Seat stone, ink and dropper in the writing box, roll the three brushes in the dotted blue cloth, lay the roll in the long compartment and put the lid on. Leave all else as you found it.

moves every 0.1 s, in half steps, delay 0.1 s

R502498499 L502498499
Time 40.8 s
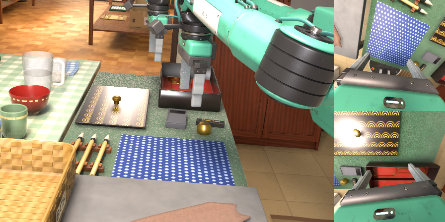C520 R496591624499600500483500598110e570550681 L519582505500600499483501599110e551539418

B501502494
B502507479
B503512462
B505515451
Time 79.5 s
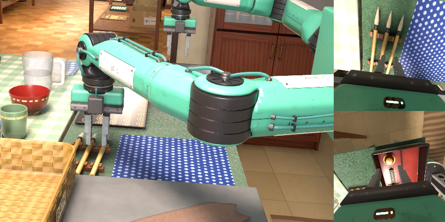C520 R515599668500600500600500500050e608553686 L470614503500600500600500500024e527561429

L517536508
L506530501500502500500
L502516499
L502504499
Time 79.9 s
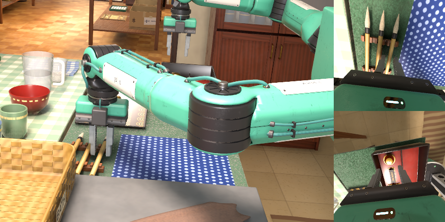C520 R515599668500600500600500500050e607553686 L472621505500600500600500495024e527565429

hold
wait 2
L502498499500500500476
hold
hold
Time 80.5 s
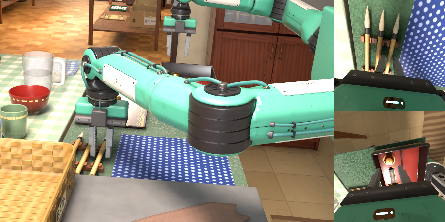C520 R515599668500600500600500500050e607553686 L472621505500600500600500495010e527565429

hold
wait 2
L503492498
L503470498
L509450499
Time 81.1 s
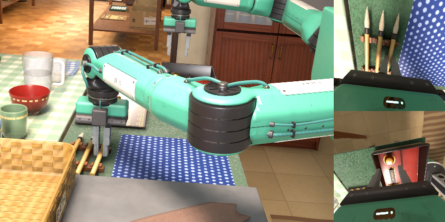C520 R515599668500600500600500500050e607553686 L472619505500600500600500495010e527564429

L544454502e505474482
L584470508501498502500
L604486509
L608494509501498497500
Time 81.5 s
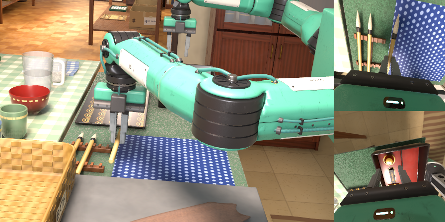C520 R516599668500600500600500500050e607554686 L487612506499600500600501496010e530560422

L607500512501498497500e510502479
L609500513499498498500e508496483
L609500510
L604508509502498499500
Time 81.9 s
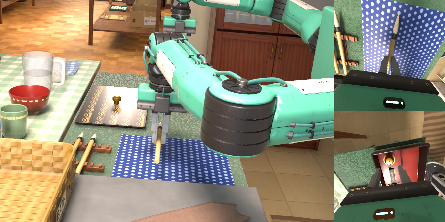C520 R515599668500600500600500500050e607553686 L508612508499600500600501498010e532560418

L576532508502496499500
L548554505
L523554502
L507536500
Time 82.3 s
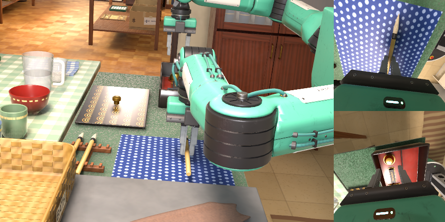C520 R515599668500600500600500500050e607553686 L522620509500600500600500499010e533565416

L502518499
hold
hold
hold
L503498498500500500510
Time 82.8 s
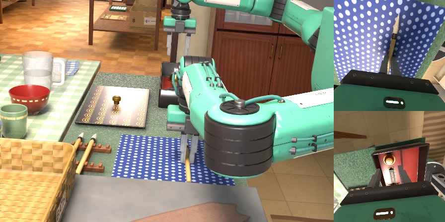C520 R515599668500600500600500500050e607553686 L522624509500600500600500499010e533568416

L503498498500500500507
L502498499
hold
hold
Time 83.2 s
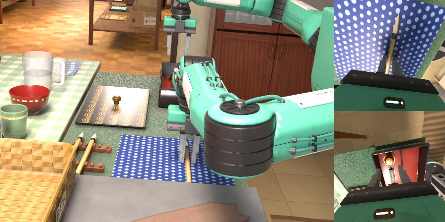C520 R515599668500600500600500500050e607553686 L522624509500600500600500499017e533568416

hold
L502482499
L502456499
L483440496500500500507e497462502
L452440493
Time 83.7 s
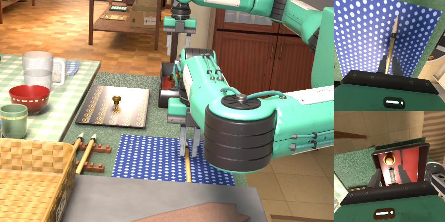C520 R515599668500600500600500500050e607553686 L522618509500600500600500499017e533565416

L423456488500502500500
L406482487
L395494485
L393500486
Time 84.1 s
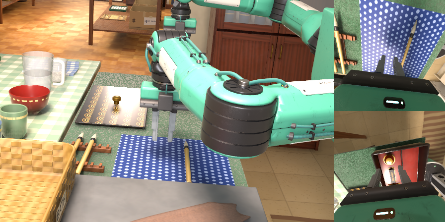C520 R515599668500600500600500500050e607553686 L501611507501600500600499498024e532560419

L392500484501502502500e485496529
L392500484e485494536
L393498486499502503500e482498545
L393502486e479502552
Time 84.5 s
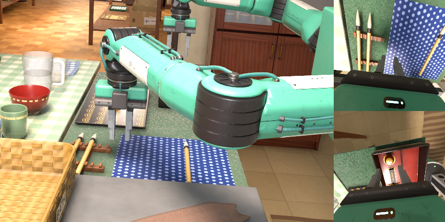C520 R515599668500600500600500500050e607553686 L479611505501600500600499497024e529559424

L408508486499502503500e482504550
L436516489e487510539
L465516494e494508523
L486508497
